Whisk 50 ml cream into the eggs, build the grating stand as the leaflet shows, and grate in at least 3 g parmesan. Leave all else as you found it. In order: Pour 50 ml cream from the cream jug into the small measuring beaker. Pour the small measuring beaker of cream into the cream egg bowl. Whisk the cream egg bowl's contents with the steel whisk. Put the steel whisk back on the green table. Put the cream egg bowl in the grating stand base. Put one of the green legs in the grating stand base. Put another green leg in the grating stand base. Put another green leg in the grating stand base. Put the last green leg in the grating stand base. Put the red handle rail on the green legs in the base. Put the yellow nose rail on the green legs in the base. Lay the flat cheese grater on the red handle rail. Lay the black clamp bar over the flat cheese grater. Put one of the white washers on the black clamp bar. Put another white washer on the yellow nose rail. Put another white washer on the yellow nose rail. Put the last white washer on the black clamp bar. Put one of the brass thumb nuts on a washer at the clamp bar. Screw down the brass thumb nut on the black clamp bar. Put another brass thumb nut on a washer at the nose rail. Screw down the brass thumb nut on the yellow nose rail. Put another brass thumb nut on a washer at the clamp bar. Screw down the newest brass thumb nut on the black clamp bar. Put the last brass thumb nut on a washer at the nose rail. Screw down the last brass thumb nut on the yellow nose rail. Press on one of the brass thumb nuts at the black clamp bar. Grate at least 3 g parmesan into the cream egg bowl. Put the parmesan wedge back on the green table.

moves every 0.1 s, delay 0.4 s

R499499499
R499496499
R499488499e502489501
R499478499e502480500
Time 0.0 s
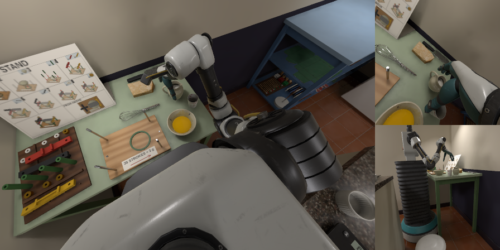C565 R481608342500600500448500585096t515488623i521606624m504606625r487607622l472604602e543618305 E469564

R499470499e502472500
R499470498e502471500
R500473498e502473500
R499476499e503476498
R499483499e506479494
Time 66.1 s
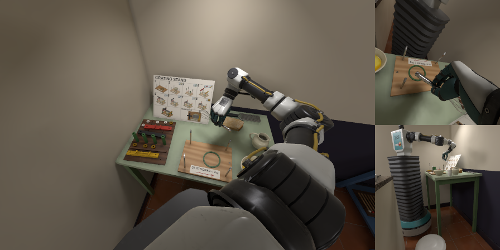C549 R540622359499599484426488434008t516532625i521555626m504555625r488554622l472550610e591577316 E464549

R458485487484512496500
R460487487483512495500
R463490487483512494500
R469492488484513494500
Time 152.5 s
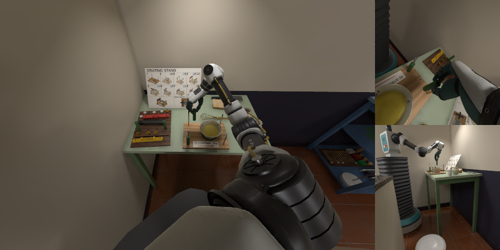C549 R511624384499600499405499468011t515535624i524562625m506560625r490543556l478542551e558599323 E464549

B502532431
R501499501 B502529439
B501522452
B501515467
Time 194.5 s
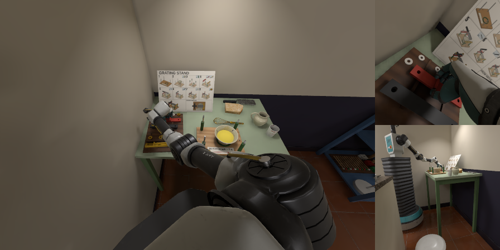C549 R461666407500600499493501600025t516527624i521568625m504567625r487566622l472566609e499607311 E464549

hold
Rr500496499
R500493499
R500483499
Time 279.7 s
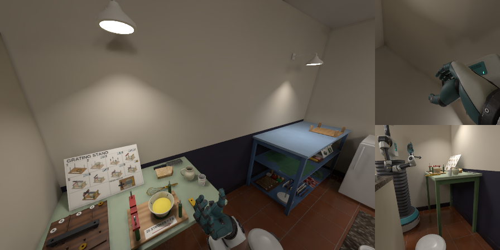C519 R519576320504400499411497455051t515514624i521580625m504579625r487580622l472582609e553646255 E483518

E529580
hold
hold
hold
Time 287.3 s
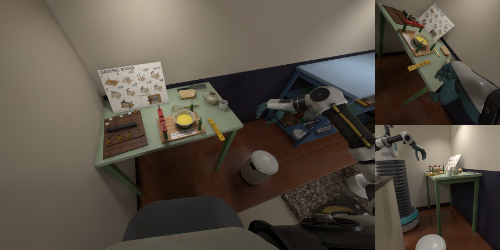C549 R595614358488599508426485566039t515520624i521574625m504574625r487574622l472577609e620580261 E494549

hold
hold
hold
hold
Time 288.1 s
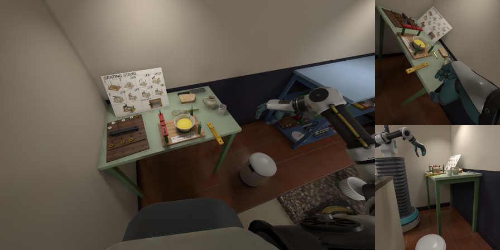C549 R595614358488599508426485566039t515520624i521574625m504574625r487574622l472577609e620581261 E494549

B510490539
B514486553
B517483565
B519481572
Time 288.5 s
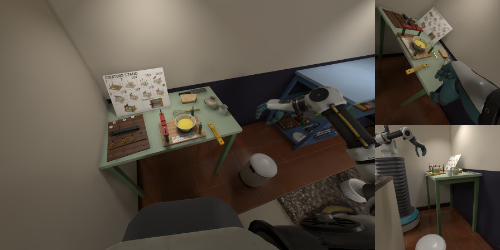C549 R595613359488599509426485565039t515520624i521574625m504574625r487574622l472577609e620580261 E494549

R498499501 B520480577
B520480577
B519481573
B518483567
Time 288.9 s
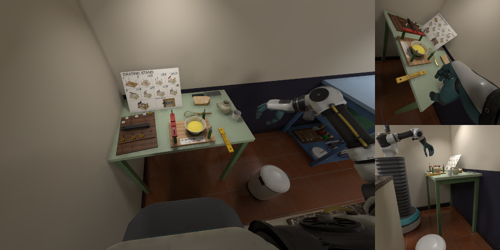C549 R596614359488599509426485566039t515520624i521574625m504574625r487574622l472577609e619581258 E494549

B515486558
B512488547
B508492531
B504495516
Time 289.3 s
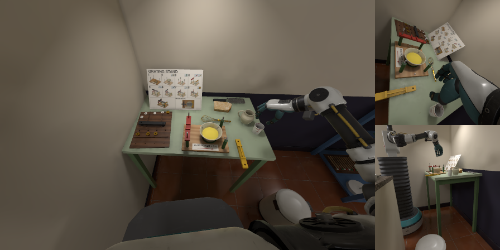C549 R595614358488599508426485565039t515520624i521574625m504574625r487574622l472577609e619581258 E494549

hold
hold
hold
hold
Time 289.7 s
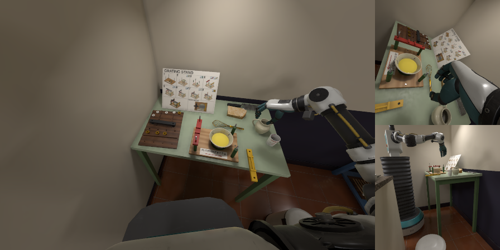C549 R595614358488599508426485565039t515520624i521574625m504574625r487574622l472577609e619580260 E494549

hold
hold
hold
hold
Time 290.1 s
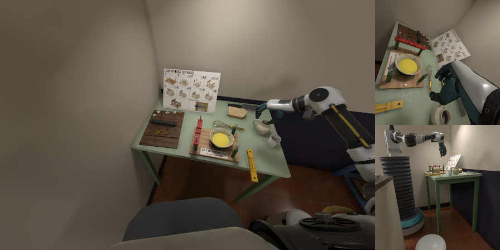C549 R595614359488599508426485565039t515520624i521574625m504574625r487574622l472577609e620581262 E494549

hold
E496500
E477500
E449500
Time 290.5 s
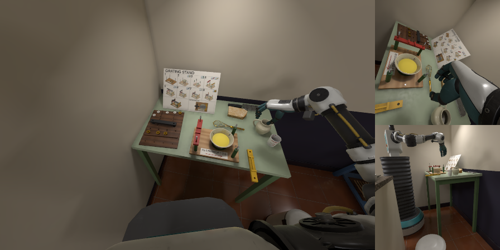C549 R595614358488599508426485566039t515520624i521574625m504574625r487574622l472577609e620581261 E494549

E427500
E424500
E444500
hold
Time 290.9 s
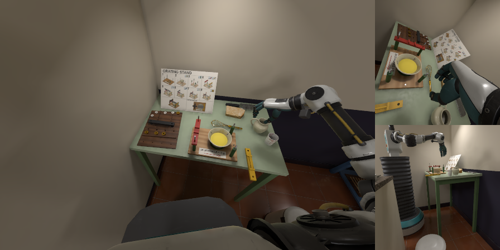C549 R586614365487599507421485560039t515520624i521574625m504574625r487574622l472577609e617580270 E490549

hold
hold
hold
hold
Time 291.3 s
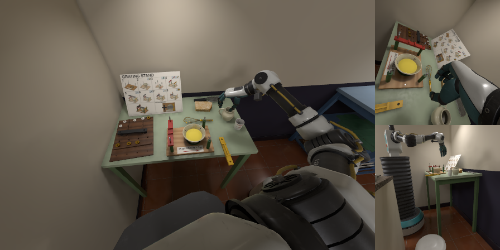C549 R548614382486599504409485538039t515520624i521574625m504574625r487574622l472577609e603580299 E475549

hold
R506516489500494498500
R512534479500487495500
R516547469500483494500
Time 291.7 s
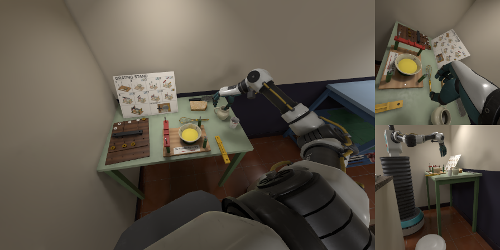C549 R546614383486599504408485536039t515520624i521574625m504574625r487574622l472577609e602580300 E474549

R514548465500483494500
R511547462500483495500
R507546461500483495500
R504546460500483496500
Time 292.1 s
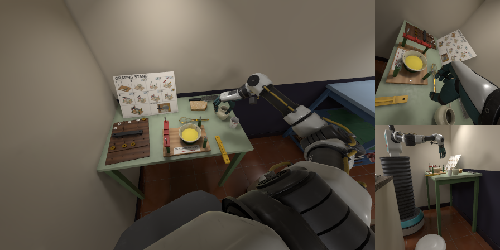C549 R550624377490599502404489524039t515520624i521574625m504574625r487574622l472577609e605579297 E474549

R502546459499483496500
R499546460499483496500
R497545464500484496500
R497531476500489498500
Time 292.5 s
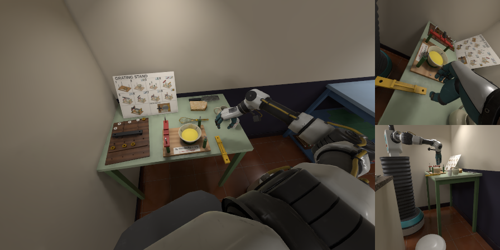C549 R553643363496600501400496502039t515520624i521574625m504574625r487574622l472577609e608578292 E474549

R498513489500495499500
hold
hold
hold
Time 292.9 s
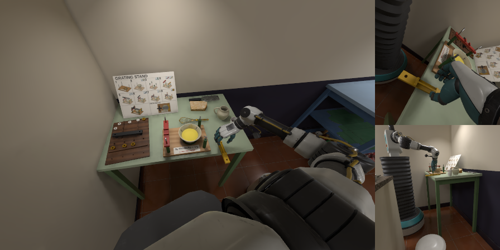C549 R553659350500600500402500483039t515520624i521574625m504574625r487574622l472577609e606588287 E474549

hold
R500508500
R501517501
R500520500
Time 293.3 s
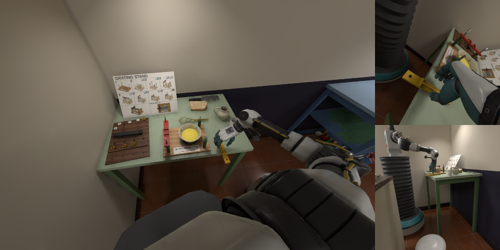C549 R553660349500600500402500482039t515520624i521574625m504574625r487574622l472577609e606589287 E474549

R500516500
R499513499
R499511500
R499507500
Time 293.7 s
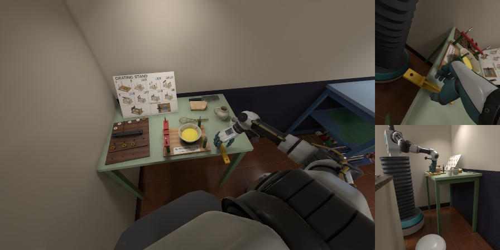C549 R554664350500600500402500482039t515520624i521574625m504574625r487574622l472577609e604593286 E474549

hold
hold
Rt500505500i500495500m500496500r500495500l500495500
hold
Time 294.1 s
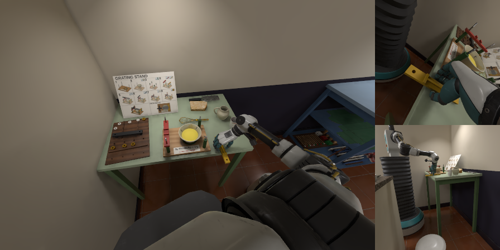C549 R554669350500600500402500482039t515520624i521574625m504574625r487574622l472577609e601599284 E474549

Rm500496500r500494500l500495500
Rt500504500i500495500m500496500r500494500l500495500
Rt500504500i500495500m500496500r500494500l500495500
Rt500504500i500495500m500496500r500494500l500495500
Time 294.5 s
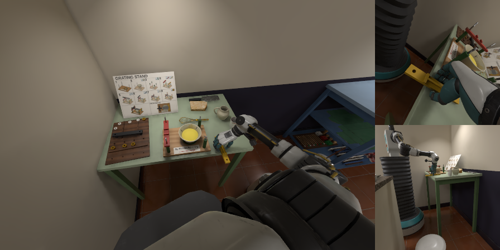C549 R554669350500600500402500482036t515521624i521573625m504572625r487572622l472574609e600600285 E474549

Rt500499500i500494500m500496500r500499500l500495500
Ri500494500m500496501l500495500
Ri500493499m500495500l500495500
Rt500503500i500497499m500500499r500499499
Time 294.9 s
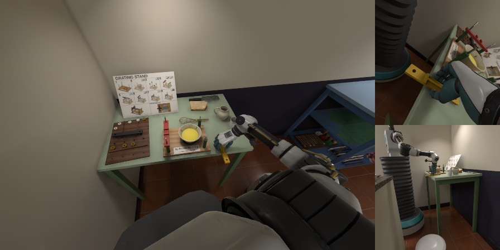C549 R554669350500600500402500482027t515525625i521567626m504567625r487564622l472567609e600600285 E474549

Rt501515497i500494498m500499499r500498499
Rt502526493i500490497m500497498r500497499
Rt503531489i499485495m500493497r500497499
hold
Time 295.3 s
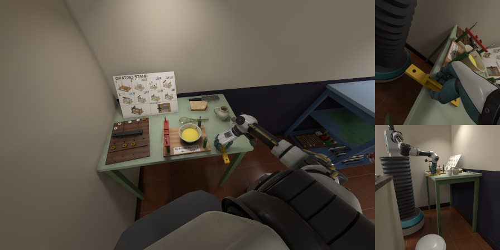C549 R554669350500600500402500482026t515523625i521563626m504563626r487564622l472562609e600600285 E474549

Ri499483494m501491497l501498500
Rt502528490r501497499
hold
hold
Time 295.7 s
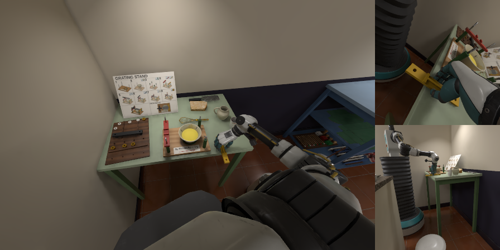C549 R554669350500600500402500482022t516527624i521564626m504564625r487563621l472561609e600600285 E474549

R499490500
R498478501
R493466508
R487460515500501499500
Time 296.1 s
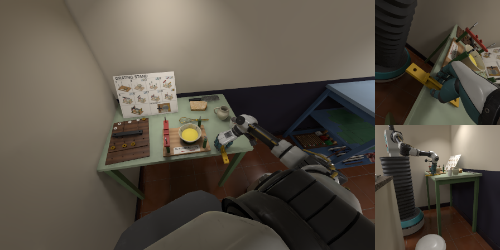C549 R554669350500600500402500482022t516527624i520564626m504563625r488563621l473560609e600600285 E474549

R477457525500502499500
R468457530500503499500
R461460531
R457462529500502500500
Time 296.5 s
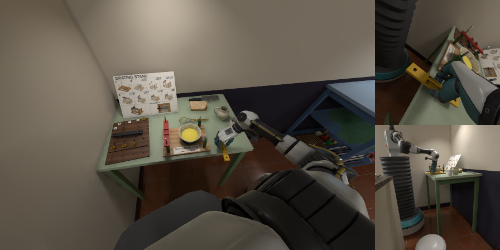C549 R552660352500600500402500482022t516527624i520564626m504563625r488563621l473560609e603594287 E474549

R456465525
R457470520
R462479514
R470488509500499501500
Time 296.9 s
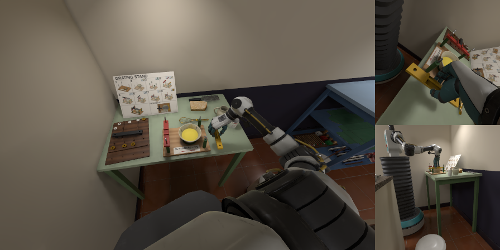C549 R539645363501600500401501485022t516527624i520564626m504563625r488563621l473560609e590603296 E474549

R481495504
R492497501
hold
hold
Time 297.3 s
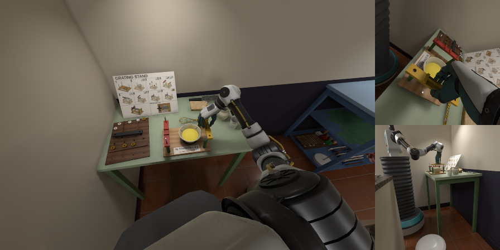C549 R527637369501600500401501485022t516527624i520564626m504563625r488563621l473559609e576608303 E474549

hold
hold
R499498498501500500500
R499498498501498500500t501529490i500484495m500492497l500499500
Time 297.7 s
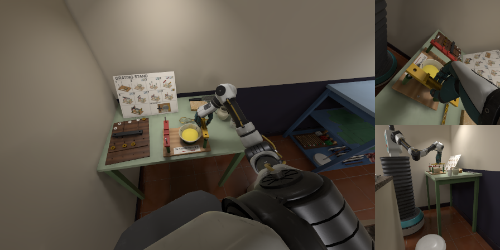C549 R524636370500600499401500485022t516527624i520564626m504563625r488563621l473559609e571610305 E474549

R499498498501496500500
R499500499501495500500
R499501499501495500500
R500503498
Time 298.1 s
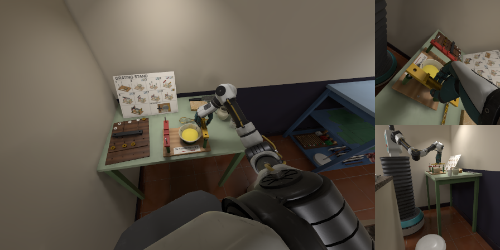C549 R524636370500600500401500484022t516527624i521564626m504563625r488563621l473559609e571610305 E474549

R500504498
R500505498
hold
R499500499
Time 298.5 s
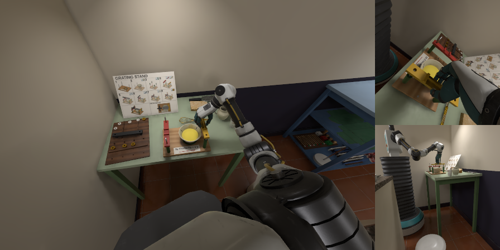C549 R523637370500600501402500478022t516527624i521564626m504564625r488563621l473559609e569610305 E474549

hold
hold
hold
R499499499
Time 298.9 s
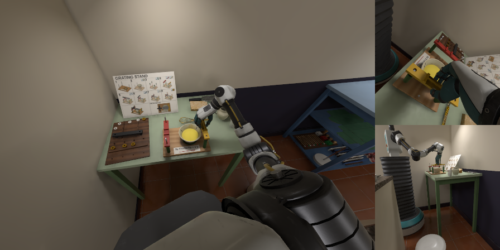C549 R524639370500600501402500478022t516527624i521564626m504564625r488563621l473559609e569611305 E474549

R500501499
R500504498
R500505498
R499505498
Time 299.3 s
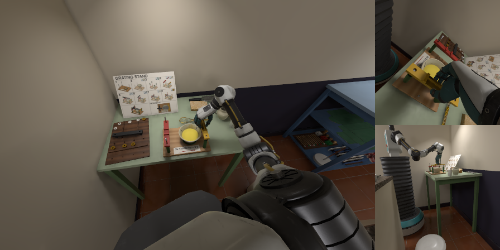C549 R523639370500600501402500478022t516527624i521564626m504564625r488563621l473559609e569611305 E474549

R499504499
R499505499
R499505499
R499505499
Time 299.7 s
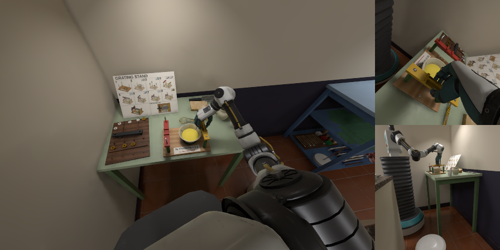C549 R524641370500600501402500478022t516527624i521564626m504564625r488563621l473559609e569612304 E474549

R500504499
R500503498
Ri499483494l501500499
hold
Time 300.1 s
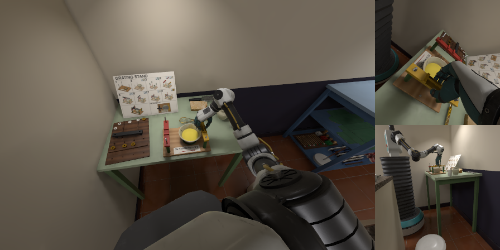C549 R523644370500600501402500478022t516527624i521564626m504564625r488563621l473559609e568613304 E474549

hold
Rt500523492i500486496m500493497r500498500
Rt500509498i500495499m500497499r500499500
Rt500499500i500501500m500501500r500501500l500501500
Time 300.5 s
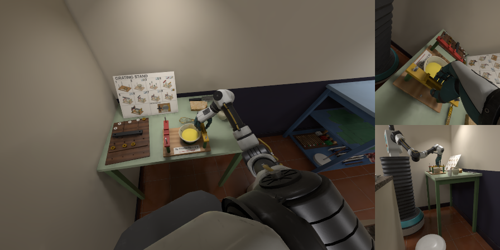C549 R524645370499600501402500478022t516527624i521564626m504564625r488563621l473559609e568613304 E474549

Rt500497500i500503500m500503500r500503500l500503500
Rt500496500i500505500m500505500r500505500l500505500
Rt500492500i500510500m500510500r500510500l500512501
Rt500495500i500508500m500508500l500512501
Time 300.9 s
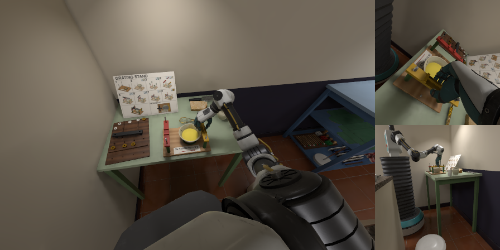C549 R524645370499600501402500478023t516526624i521565626m504564625r488563621l474559608e568613304 E474549

Ri500504499l499511500
Rt499501500m500501500l499506500
hold
hold
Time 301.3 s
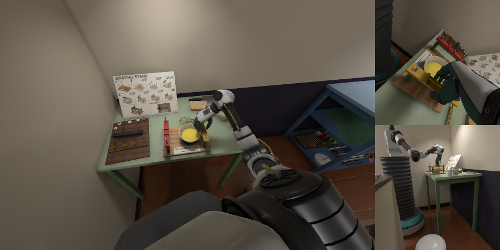C549 R524645370500600501402500478040t516519625i521574626m504573625r488572621l474570609e568613303 E474549

hold
R499486500
R499475500
R499476500
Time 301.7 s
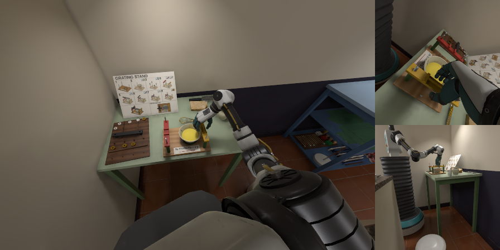C549 R524645370500600501402500478040t515519625i521574625m504574625r488574621l473576609e568613303 E474549

hold
R500497498
hold
hold
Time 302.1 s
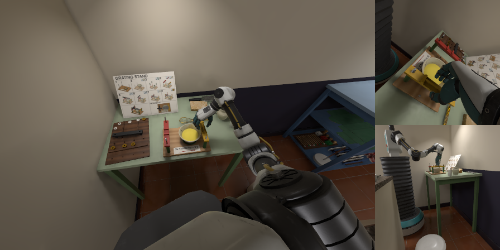C549 R524639370500600501402500478040t515520625i521574625m504574625r488574621l473576609e569611305 E474549

Rt500499500i500501501
Rt500493501i500509502m500505501r500495498l500499500
Rt500481501i501518502m501515502r500481487l502485496
Rt500473499i502527499m502525501r502466464l506467481
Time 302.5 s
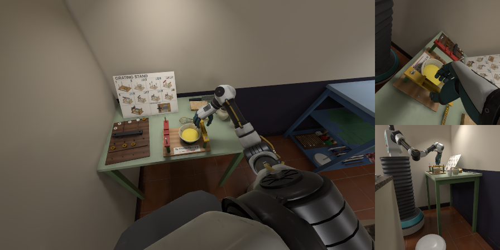C549 R524639370500600501402500478040t515520625i521574625m504574625r488574621l473576609e569611305 E474549

Rt500476497i502519498m502526499r502472456l506466463
Ri502513497r502487464l503481459
Rl501495471
Rl500500487
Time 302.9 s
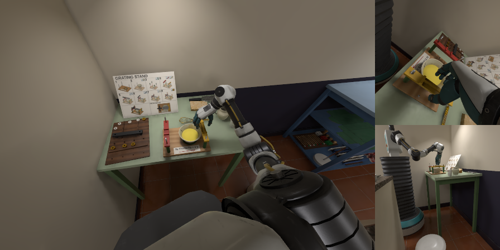C549 R524639370500600501402500478073t515503626i522593627m505589627r488552606l476559604e569611305 E474549

Rr500501495l500500495
hold
Rr500500498
Rr500500499
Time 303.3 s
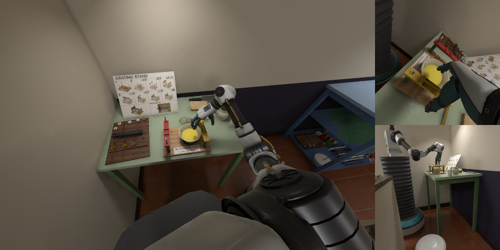C549 R524639370500600501402500478096t515489623i524606624m506606626r490539570l479539562e569611305 E474549

hold
R499497500500501500500t500513502i500493501m501493500
R501492502500507499500t500518502i500488501m501489500
R505486505500514498500t500516501i500487500m500489499
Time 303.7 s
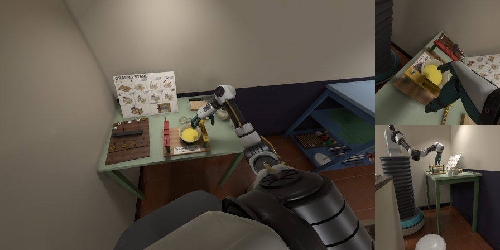C549 R524639370500600501402500478096t515488623i524606624m506606626r490540567l478539560e569611305 E474549

R511482507500518497500t500512500i500489500m500489500
R515483509500519496500t500511500i500488500m500488500
R520487511501519496500i500487500m500488500
R523493512501519497500t500503500i499500500m500497500
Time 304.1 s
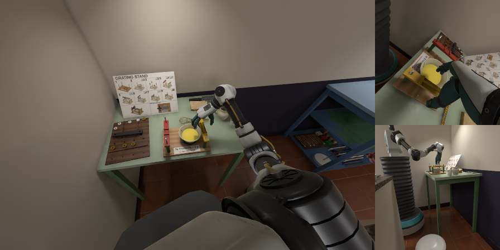C549 R525637371501600501401501486076t515504625i524594625m507596625r490540566l478539560e571610305 E474549

R527499512501519499500t501510499i499498500m500498500r500500499l501500499
R529504512501520500500t500501500i500497500m500495500l501500500
R531510511502520501500t501508499i500492499m500494499r500500499l500500499
R532515510502519502500t500497500i501497500m500496500r500500501l500500501
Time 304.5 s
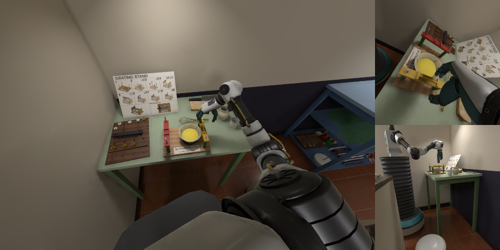C549 R530632375505600501400505508053t515514625i524581625m506583625r490540566l478539560e576607305 E474549

R532519509502519502500t500497500r500500501l500500501
R531521508501519503500l501500500
R528522507501519503500
R522519505501518502500r500500499
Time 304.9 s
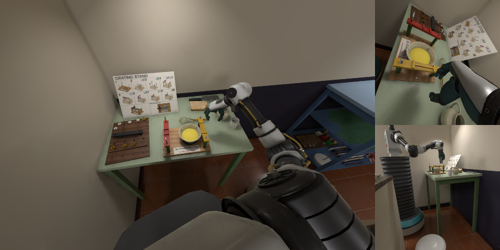C549 R541635379505600500406504533044t515519624i523578625m506579625r490540566l479539559e586602301 E474549

R512511503501512501500
R504503501
hold
hold
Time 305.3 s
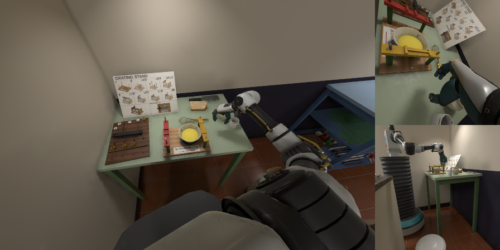C549 R553644383501600501418500557048t515515624i524579625m506579625r490540567l479539560e597597294 E474549

hold
R499499499
hold
hold
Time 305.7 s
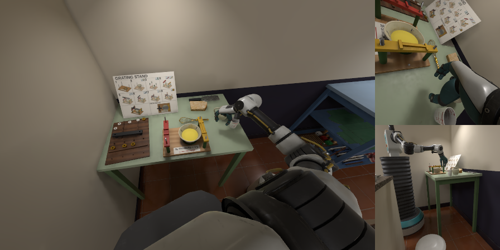C549 R555645384501600501421500561048t515515624i524579625m506579625r490540566l479539559e598596293 E474549

R498499499
hold
hold
hold
